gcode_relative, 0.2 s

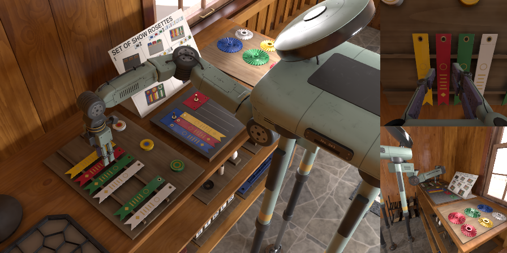R 648 380 60, 0 1 -100, -100 0 0, 38. Base. Camera -161 848 1132, 45 -52 -72, -76 -65 0

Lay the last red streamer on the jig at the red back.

G91 G1 X1.0 Y2.1 Z-7.1
